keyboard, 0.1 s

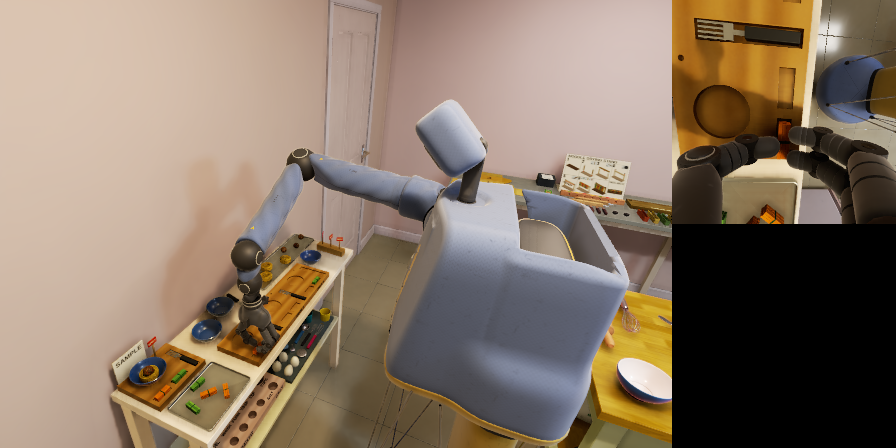R -219 946 912, 5 100 -2, 92 -5 -39, 8, tips 0 -16 159, 15 14 161, -15 14 161. Base. Camera 994, 2 46 89, 100 -5 0

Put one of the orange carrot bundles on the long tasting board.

> x8
